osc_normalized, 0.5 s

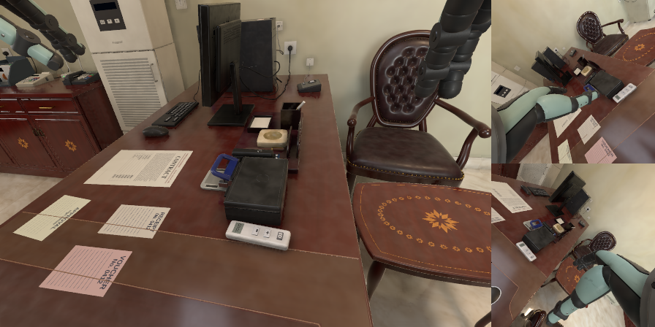R 401 -56 385, 0 0 -100, 100 0 0, 81, tips 13 -10 103, 18 89 104, 3 90 105. L 433 272 401, 0 0 -100, -100 0 0, 59, tips 65 -41 90, 21 -111 91, 3 -113 98. Camera 270 23 437, 80 23 -55, 23 -97 -8

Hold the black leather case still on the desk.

[0.000, 0.000, 0.000, 0.000, 0.000, 0.000, -1.00, 0.000, 0.000, 0.000, 0.000, 0.000, 0.000, 0.000, 0.000, 0.000, 0.000, 0.000, 0.000, 0.000, 0.000, 0.000, 0.75, -0.076, -0.030, 0.008, 0.009, 0.077, 0.067, 0.002, 0.281, 0.055]
